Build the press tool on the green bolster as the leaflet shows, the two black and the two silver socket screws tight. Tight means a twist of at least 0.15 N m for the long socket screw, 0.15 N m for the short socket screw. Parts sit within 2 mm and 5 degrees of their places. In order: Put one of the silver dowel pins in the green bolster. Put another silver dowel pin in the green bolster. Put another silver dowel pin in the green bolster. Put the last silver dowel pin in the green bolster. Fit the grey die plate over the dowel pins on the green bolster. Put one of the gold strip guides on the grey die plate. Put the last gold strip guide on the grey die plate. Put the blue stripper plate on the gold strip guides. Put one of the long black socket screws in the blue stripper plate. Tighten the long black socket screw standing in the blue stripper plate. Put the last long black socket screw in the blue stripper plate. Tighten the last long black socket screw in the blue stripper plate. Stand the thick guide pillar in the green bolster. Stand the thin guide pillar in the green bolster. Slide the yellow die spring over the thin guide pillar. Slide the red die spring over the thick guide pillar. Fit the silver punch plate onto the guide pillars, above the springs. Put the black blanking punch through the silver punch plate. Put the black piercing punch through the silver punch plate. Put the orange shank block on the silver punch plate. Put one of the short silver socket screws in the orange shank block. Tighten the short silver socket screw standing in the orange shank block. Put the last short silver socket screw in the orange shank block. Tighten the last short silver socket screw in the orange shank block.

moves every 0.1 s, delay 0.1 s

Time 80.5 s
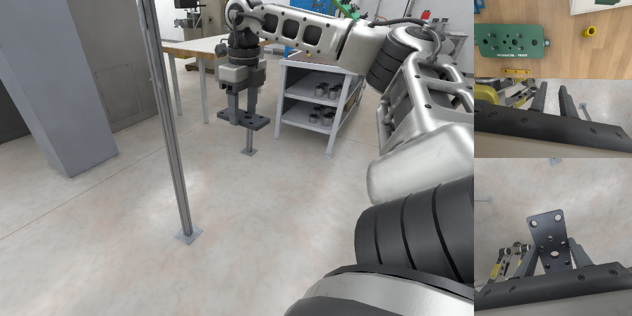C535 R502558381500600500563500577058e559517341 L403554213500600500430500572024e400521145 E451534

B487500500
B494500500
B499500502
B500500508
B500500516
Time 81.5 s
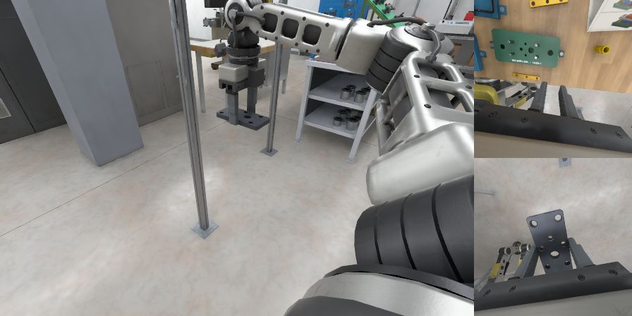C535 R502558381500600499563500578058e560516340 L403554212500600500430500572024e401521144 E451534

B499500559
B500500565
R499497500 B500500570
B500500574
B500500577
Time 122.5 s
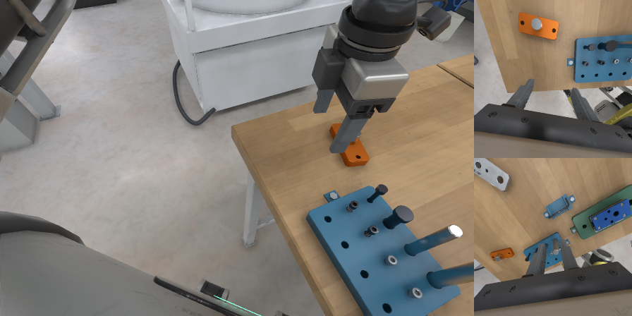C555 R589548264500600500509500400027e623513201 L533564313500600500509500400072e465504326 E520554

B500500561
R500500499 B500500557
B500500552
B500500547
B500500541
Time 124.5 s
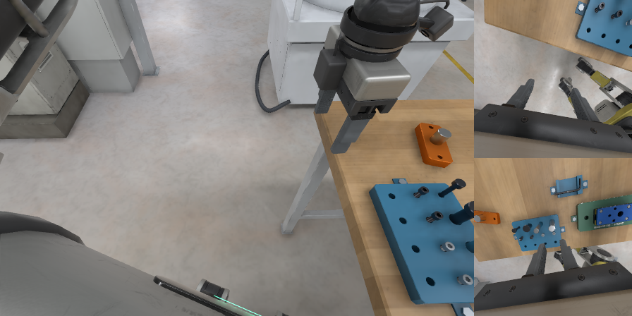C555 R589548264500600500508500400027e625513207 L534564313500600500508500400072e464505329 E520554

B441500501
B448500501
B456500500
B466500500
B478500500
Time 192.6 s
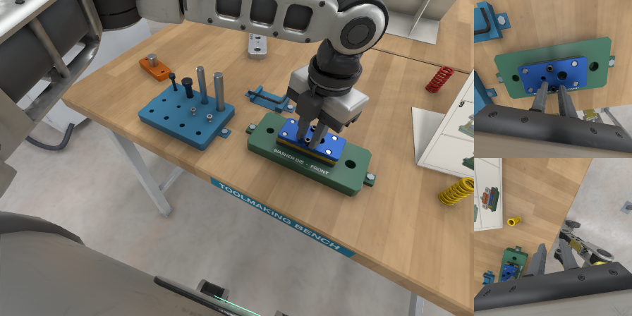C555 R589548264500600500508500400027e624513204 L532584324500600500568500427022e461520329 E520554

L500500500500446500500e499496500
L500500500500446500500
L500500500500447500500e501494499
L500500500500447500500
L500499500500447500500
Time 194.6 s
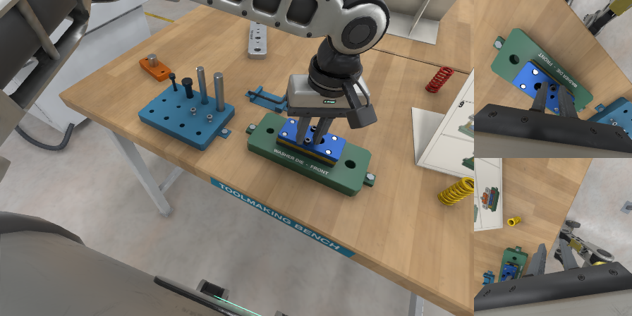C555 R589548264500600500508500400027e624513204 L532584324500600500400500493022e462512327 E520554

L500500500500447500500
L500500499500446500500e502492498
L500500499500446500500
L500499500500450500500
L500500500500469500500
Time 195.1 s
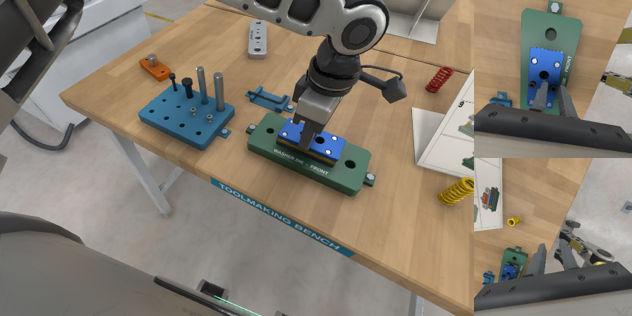C555 R589548264500600500508500400027e624513204 L532584324500600500452500412022e463508326 E520554

hold
L500500500500499500500
hold
L500500500500504500479
L500500501500523500500e499501500
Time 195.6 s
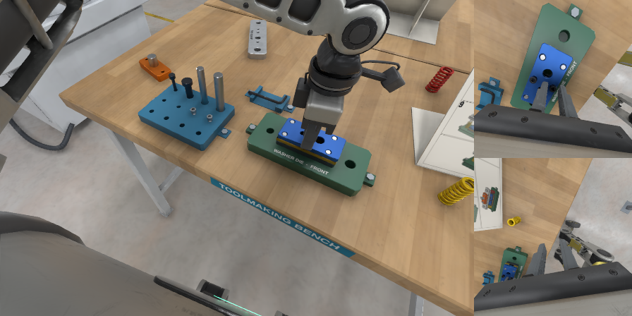C555 R589548264500600500508500400027e624513204 L532584324500600500468500405022e463507326 E520554

L500500501500544500500
L500501500500554500500
L500501501500555500500e498506502
L500501501500555500500
L500500501500555500500
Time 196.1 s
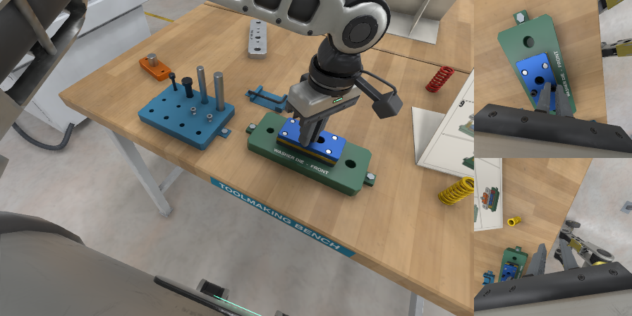C555 R589548264500600500508500400027e624513204 L532584324500600500408499462011e463510327 E520554

L500500501500555500500e498504501
L500500501500556500500
L500501501500556500500
L500501501500555499500e499504501
L500501501500555499500
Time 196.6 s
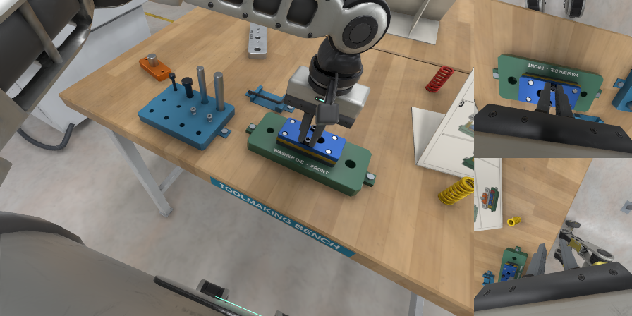C555 R589548264500600500508500400027e624513204 L532584324499600500427500569011e462513328 E520554

L500501501501555500500
L500501501501555500500
L500501501500555500500e498504501
L500501501500556500500
L500501501500556500500
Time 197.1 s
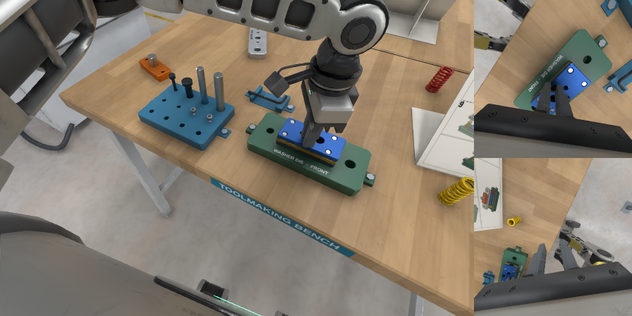C555 R589548264500600500508500400027e624514204 L532584324500600500512500599011e461516328 E520554

L500501500500555500500e499501500
L500501500500555500500
L500501500500555500500
L500501500500555499500
L500501500500556499500e500501500
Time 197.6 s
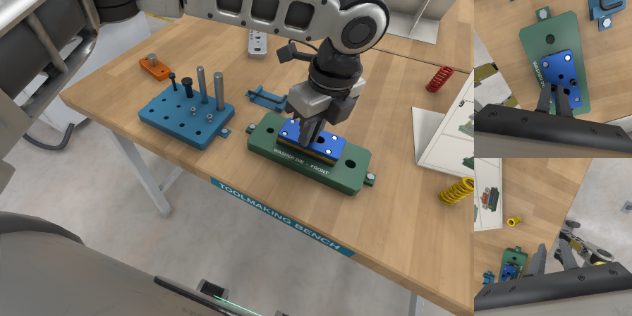C555 R589548264500600500508500400027e624513204 L532584324500600500592500540011e461518328 E520554

L500501500500556500500
L500501500500555500500
L500501500500555500500
L500501500500556500500e500500500
L500501500500556499500
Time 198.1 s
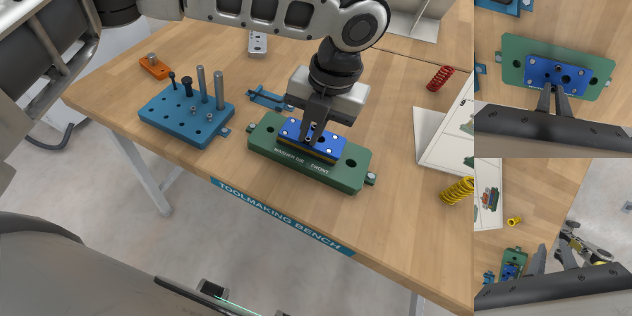C555 R589547264500600500508500400027e624513204 L532583324500600500580500440011e461519329 E520554

L500501500500555499500
L500501500500549500500
L500501500500521500500
L500501500500489500510e499497500
L500500500500465500500
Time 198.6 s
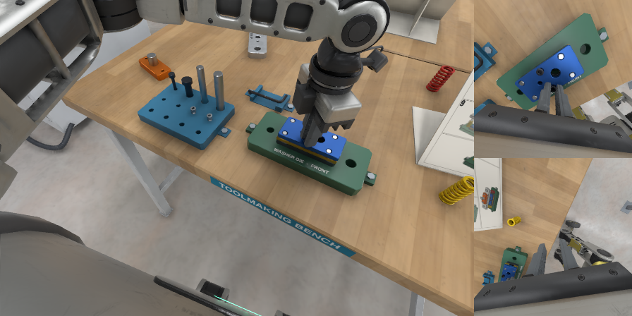C555 R589548264500600500508500400027e624513204 L532583324500600500524500403015e461521329 E520554

L500500500500451500500
L500500500500446500500e499498500
L500500500500446500500
L500499500500446500500e502494499
L500500500500446500500
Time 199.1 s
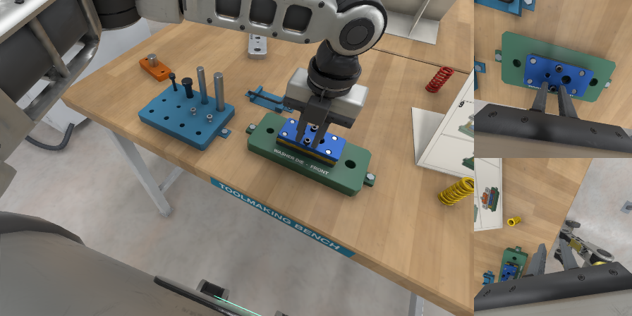C555 R589548264500600500508500400027e624513204 L532584324500600500592500460021e461520329 E520554

L500499500500445500500
L500499500500445500500
L500500500500446500500e500497500
L500500500500446500500
L500500500500446500500e503494499
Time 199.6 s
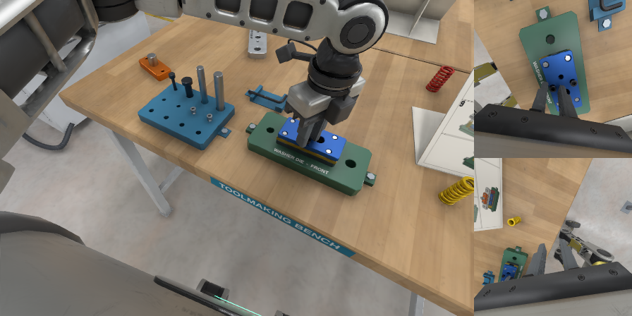C555 R589548264500600500508500400027e624514204 L532584324500600500582500558021e461518328 E520554

L500501500499445500500
L500500500499445500500
L500500500500446500500e502495499
L500500500500446500500
L500500500500446500500
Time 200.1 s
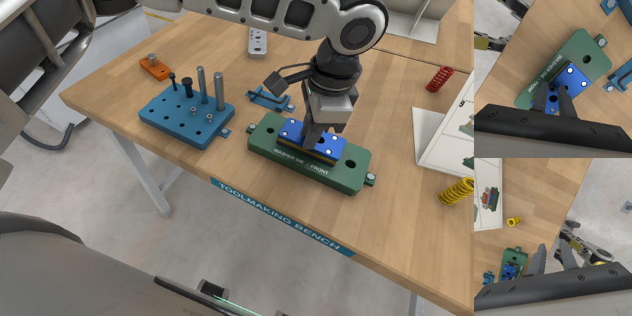C555 R589548264500600500508500400027e624513204 L532584324500600500493500600021e461516328 E520554

L500500500500446500500e501495499
L500500500500445500500
L500499500499445500500
L500500500499446500500e501494499
L500500500500446500500
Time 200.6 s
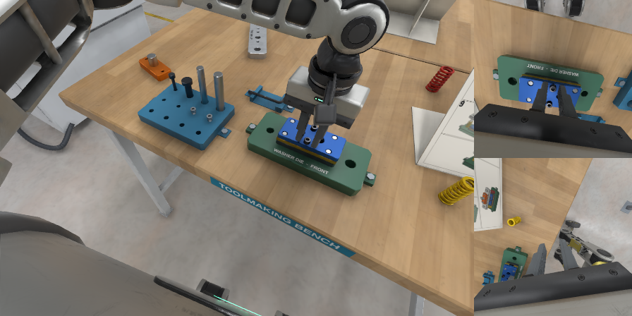C555 R589548264500600500508500400027e624513204 L532584324500600500411500545021e462514328 E520554

L500500500500446500500
L500500500500446500500e502493498
L500500500500445500500
L500499500500445500500
L500500500500450500500
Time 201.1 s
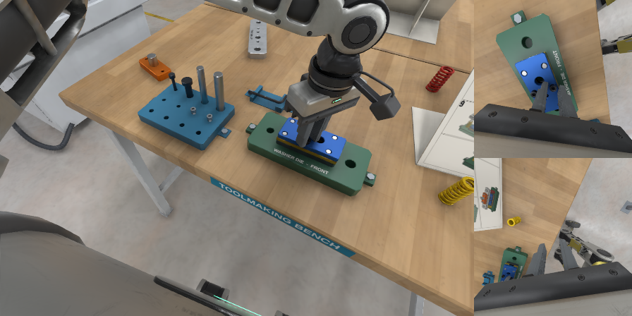C555 R589548264500600500508500400027e623513204 L532584324500600500415500447021e463510327 E520554

L500500500500469500500e501496499
L500500500500489500500
L500500500500498500500
hold
L500500500500504500479
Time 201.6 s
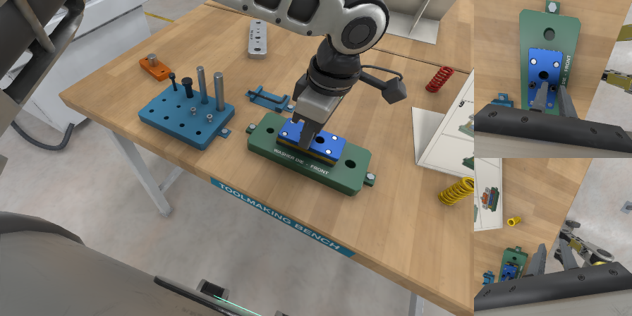C555 R589548264500600500508500400027e624513204 L532584324500600500441500419021e463509326 E520554

L500500500500523500500
L500500500500543500500e499504501
L500500500500552500500
L500500500500554500500
L500500500500554500500e499505501
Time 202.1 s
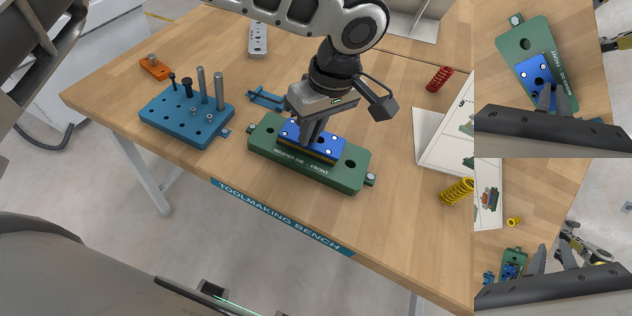C555 R589548264500600500508500400027e624513204 L532584324500600500405500470011e463510327 E520554

L500500500500554500500
L500500500500554500500
L500500500500553500500e499504501
L500500500500553500500
L500500500500553500500
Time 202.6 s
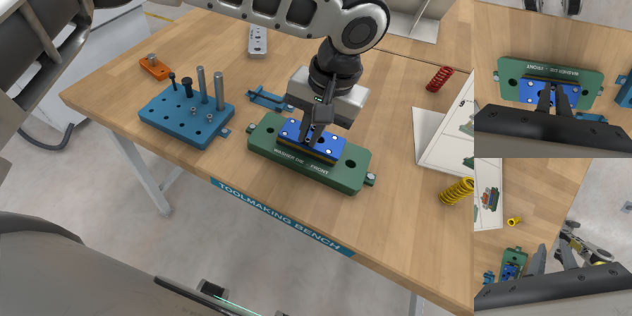C555 R589548264500600500508500400027e624513204 L532584324499600500424500565011e462514328 E520554

L500500500500546500500e498504501
L500500500500537500500
L500500500500533500500
L500500500500533500500e499500500
L500500501500533500500
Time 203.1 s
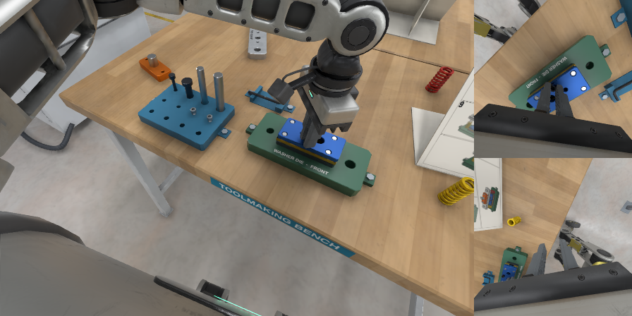C555 R589548264500600500508500400027e624513204 L532584324500600500491500600011e462516328 E520554

L500500501500533500500
L500500501500533500500
L500500501500533500500
L500500501500533500500e499500500
L500500501500533500500
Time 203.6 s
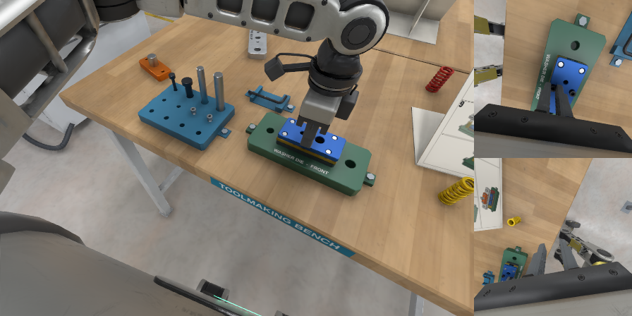C555 R589548264500600500508500400027e624513204 L532584324500600500551500586011e461518328 E520554

L500500501501533500500
L500500501501533500500
L500500501500533500500e500500500
L500500501500533500500
L500500501500533499500
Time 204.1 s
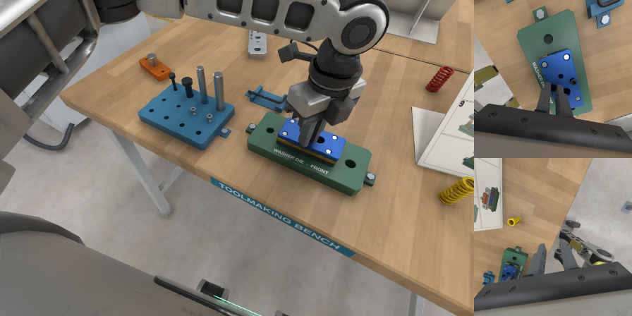C555 R589548264500600500508500400027e624513204 L532584324499600500592501540011e461518328 E520554

L500500501500533499500
L500500501501533500500
L500500501501533500500e499499500
L500500501501533500500
L500500501500533500500
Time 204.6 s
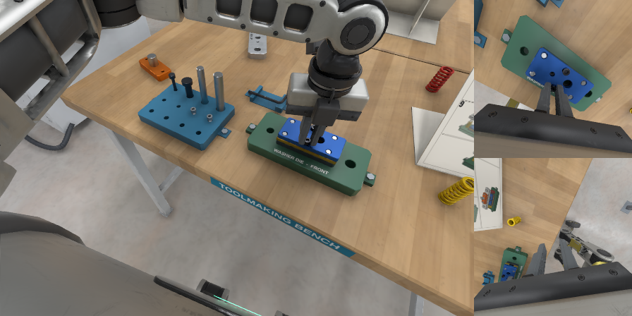C555 R589548264500600500508500400027e624513204 L532584324500600500598500478011e461519329 E520554

L500500501500533500500
L500500501500533500500e499499500
L500500501500533499500
L500500501501533499500
L500500501501533500500
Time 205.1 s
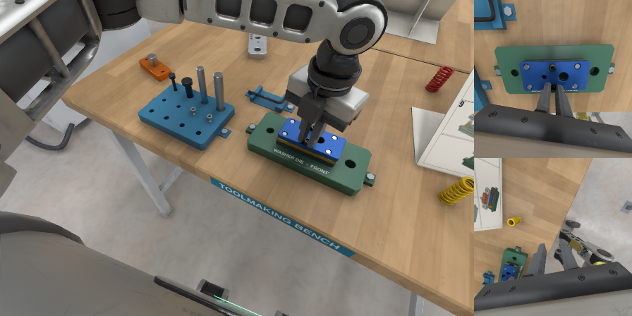C555 R589548264500600500508500400027e624513204 L532584324500600500566500425011e461520329 E520554

L500500501500533500500
L500500501500533500500e499499500
L500500501500530500500
L500500501500519500500
hold
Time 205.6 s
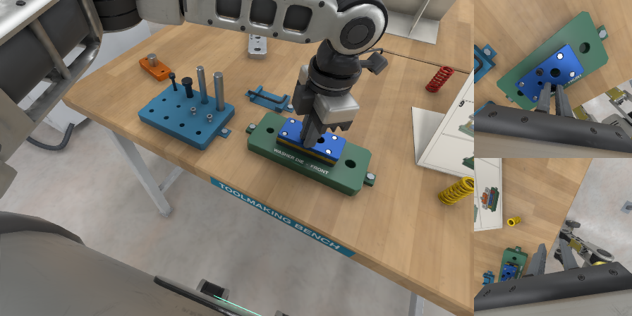C555 R589548264500600500508500400027e624513204 L532584324500600499513500401011e461521329 E520554

hold
hold
L500500501501500500510
hold
hold
L500500499
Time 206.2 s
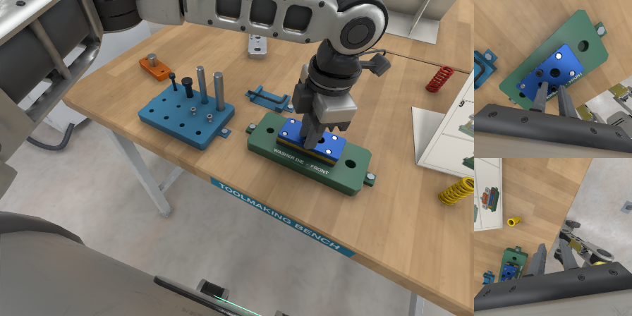C555 R589548264500600500508500400027e624513204 L532584324500600500511500401021e461521329 E520554

L500500499499488500500
L500500499499468500500
L500500500500454500500e499497500
L500500500500450500500
L500500500500450500500
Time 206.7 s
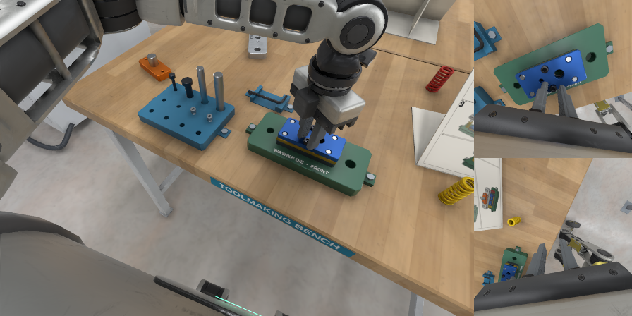C555 R589548264500600500508500400027e624513204 L532584324500600500550500413021e461521329 E520554

L500500500500449501500e502495499
L500500500500449501500
L500499500500450501500
L500500499500450500500
L500500499500449500500e499497500
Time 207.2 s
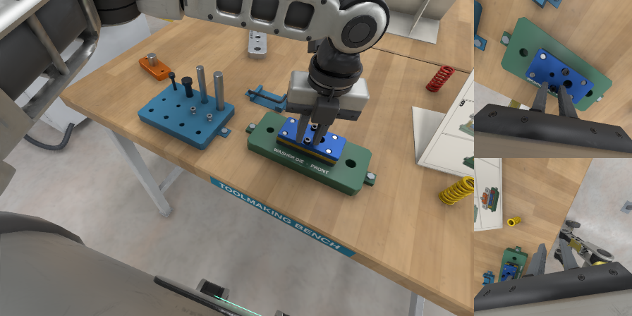C555 R589548264500600500508500400027e624513204 L532584324499600500600501500021e461519328 E520554

L500500500500449500500
L500500500500449500500e502494499
L500501500499449500500
L500499500500450501500
L500499500500461501500
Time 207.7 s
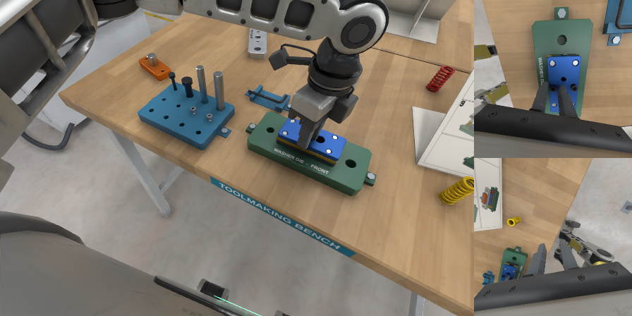C555 R589548264500600500508500400027e623513204 L532584324500600499565501576021e461517328 E520554

L500500500500481500500
hold
hold
hold
L500500500500514500479
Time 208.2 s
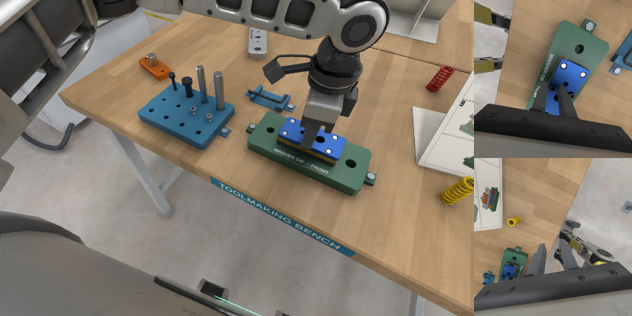C555 R589548264500600500508500400027e624513204 L532584324500600499534501594021e461517328 E520554

L500500500500527500500e501499500
L500500500500532500500
L500500500500533500500
L500500500500532500500
L500500500500532500500
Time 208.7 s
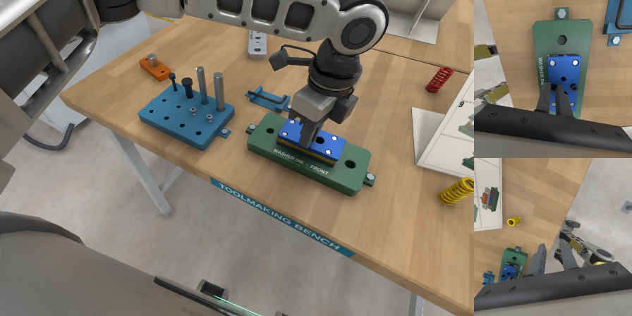C555 R589548264500600500508500400027e624513204 L532584324499600499576501565011e461518328 E520554

L500500500500533500500e500501500
R500500500 L500500500500499500500
hold
hold
hold
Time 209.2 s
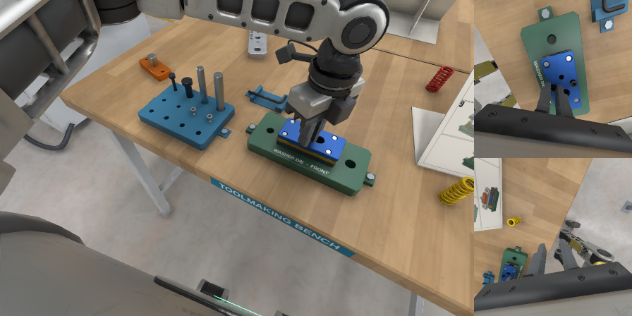C555 R589548264500600500508500400027e624513204 L532584324499600500586501552011e461518328 E520554

hold
L500500500500511500500
L500500500500522500500
L500500500500527500500
L500500500500526500500
L500500500500516500500
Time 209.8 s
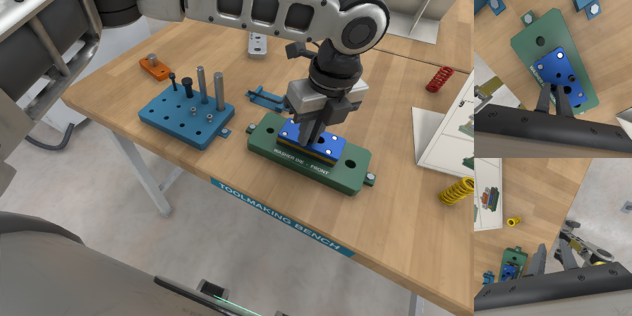C555 R589548264500600500508500400027e624513204 L532584324499600500597501523012e461519328 E520554

L500500500500506500500
hold
hold
L500500500500500500510
L500500500500500500509
hold
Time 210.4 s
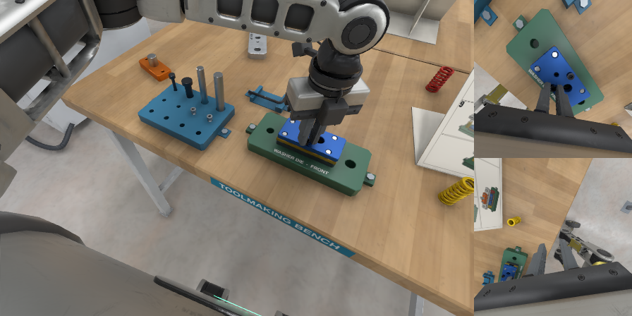C555 R589548264500600500508500400027e624513204 L532584324499600500599501514020e461520328 E520554

hold
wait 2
L498487501500501500503
L494474504500502500508e493485500
L482471514500504500500e480483501
L469475524500505500505e468488502
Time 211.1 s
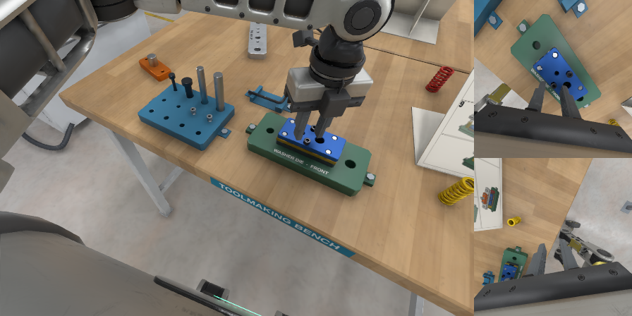C555 R589548264500600500508500400027e623513204 L531579325499600500599501512029e460517328 E520554

L460480529500506500500e461494502
L457484531500507500500e461496500
L457486532500508500500e461495497
L457486533500508500500
L457486533500507500500
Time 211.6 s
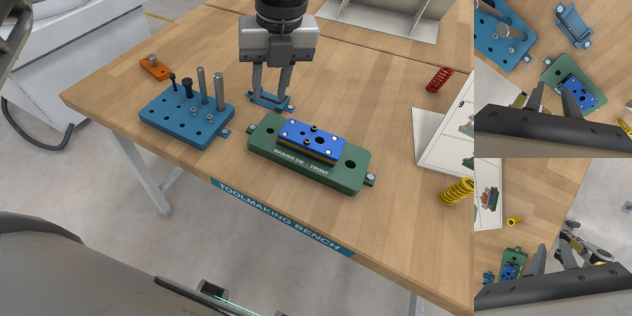C555 R589548264500600500508500400027e624514204 L511568340500600500600500500034e439512329 E520554

L458489531500507500500
L463502527500506501500
L471517522500505501500
L484525512500503500500e489510498
L495526504e497506500
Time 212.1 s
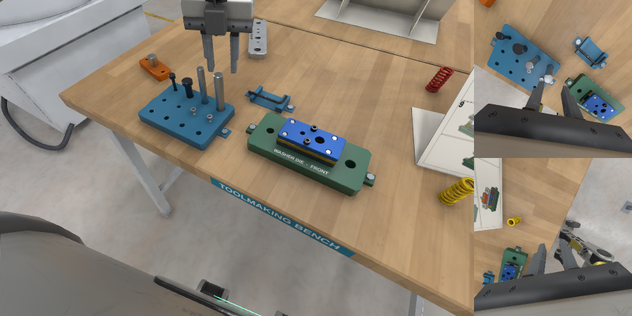C555 R589548264500600500508500400027e624513204 L490567355500600499599500488034e425515326 E520554

L500522500e500508501
L501517500e501506501
L500510500e499504500
hold
L500501500
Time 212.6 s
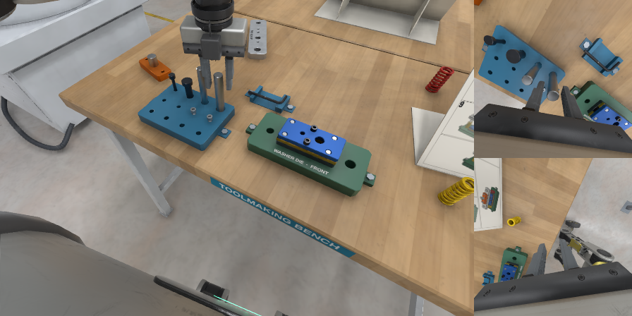C555 R589548264500600500508500400027e624513204 L489577356500600500599500487034e423518326 E520554

hold
hold
hold
L500499500500500500466
hold
L500500500
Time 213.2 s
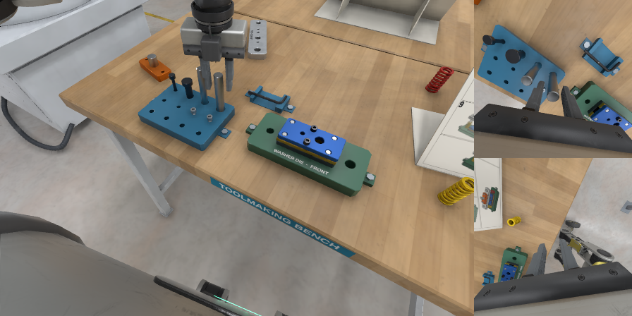C555 R589548264500600500508500400027e624514204 L489578356500600500599500487019e423519326 E520554

hold
hold
hold
L501489500
L501476499
L506464497
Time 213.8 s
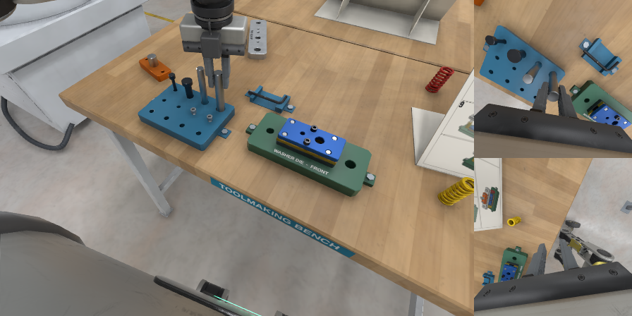C555 R589548264500600500508500400027e624513203 L489575356500600500599500487020e423518326 E520554

L513460492
L527468484e520482503
L539481476e529486505
L546492472e534491505
L548497471e537494504
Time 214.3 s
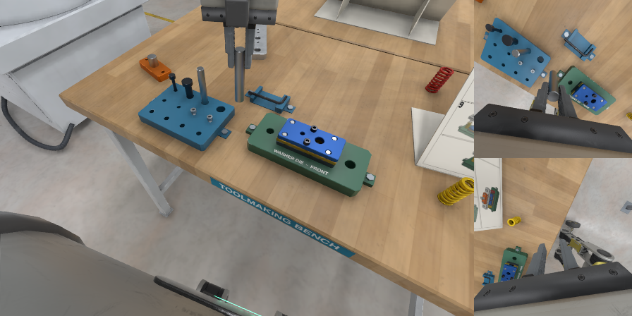C555 R589548264500600500508500400027e624513204 L505560347500600500599500487020e435510327 E520554

L547499471e540496503
L547499471e542497501
L547500471e543497498
L548499470e545496494
L548499471e546497491
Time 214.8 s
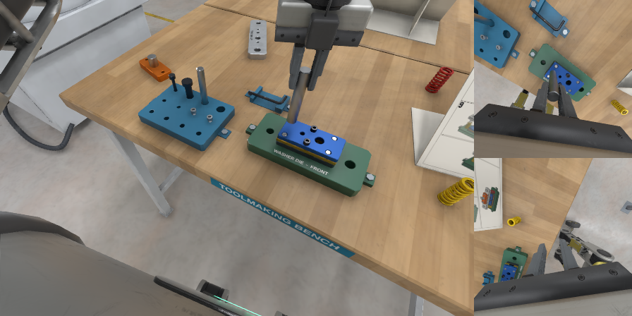C555 R589549264500600500508500400027e624513204 L528560332500600500599500487020e454508328 E520554

L547499471e547498488
L545502472e545501486
L542506474e542503484
L529514482
L515521491
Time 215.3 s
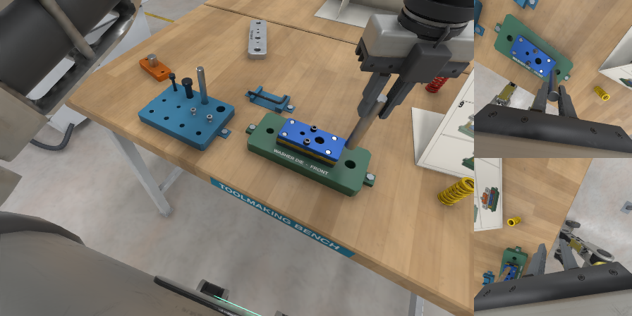C555 R589548264500600500508500400027e623513204 L552562317500600500599500487020e479508321 E520554

L505522497
L501517500
L500509500
hold
hold
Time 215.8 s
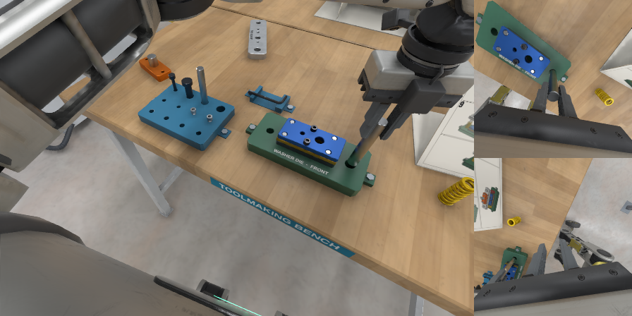C555 R589548264500600500508500400027e623513204 L555571316500600500599500487020e483513320 E520554

L499499500
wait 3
L500500501
L499501501
L499502501
L499503501
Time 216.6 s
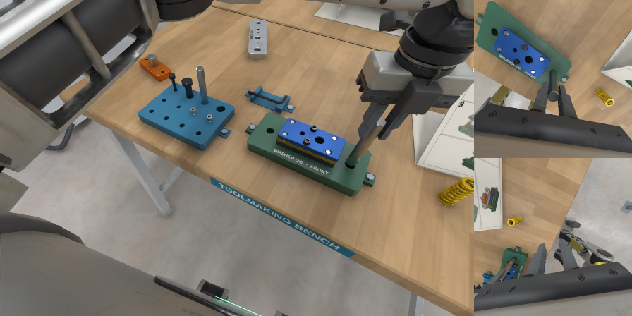C555 R589548264500600500508500400027e624513204 L554571316500600500599500487020e482514320 E520554

L500504500
L500504500
L500504500
L499505501
L500505501
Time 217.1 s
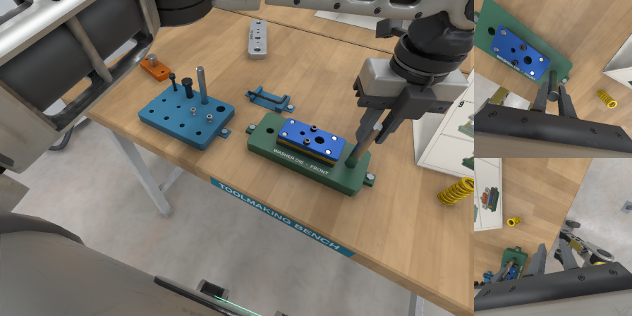C555 R589548264500600500508500400027e624513204 L554574316500600499599500487020e482515320 E520554

L500504501
L500504500
L499504500
L499504500
L500504501
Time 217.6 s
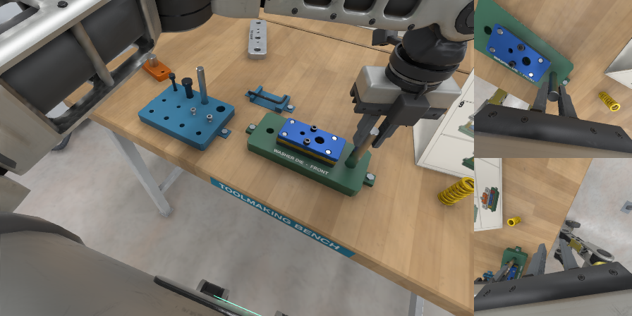C555 R589548264500600500508500400027e623513204 L554576316500600500599500487020e482516321 E520554

L500503501
hold
hold
L500500500501500500515
hold
hold
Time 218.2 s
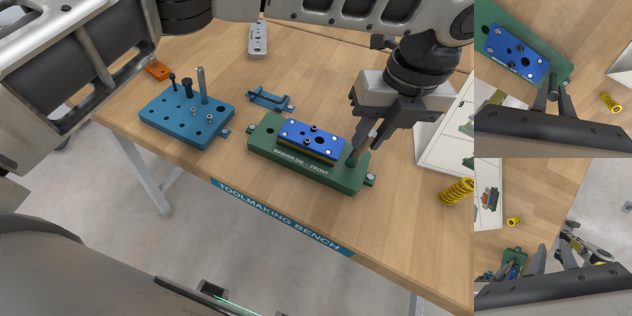C555 R589548264500600500508500400027e624513204 L554578316500600500599500487021e482517321 E520554

L500500500
hold
hold
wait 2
L500488500
L499475501
